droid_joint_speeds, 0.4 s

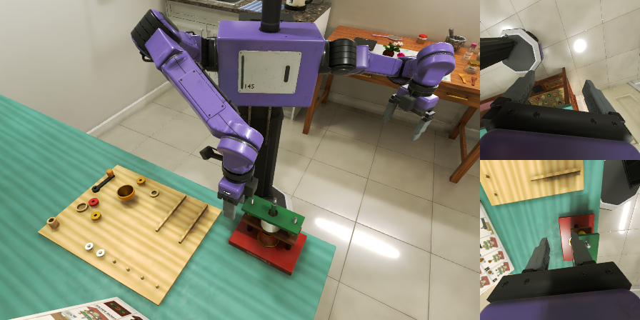R joints 124 13 44 79 -24 -82 1, 561 -103 994, -2 -5 -100, -91 41 0, 43. L joints 134 113 71 137 -15 -159 37, 291 409 1051, 0 0 -100, 87 50 0, 94. Torso joints 758. Base. Camera 978 -98 1553, -72 1 -69, 0 100 2

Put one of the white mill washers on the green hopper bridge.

[-0.06, 0.26, -0.09, 0.05, -0.20, 0.01, -0.25, 0.54, 0.00, 0.00, 0.00, 0.00, 0.00, 0.00, 0.00, 0.00, 0.001, 0.000, 0.000, 0.000]
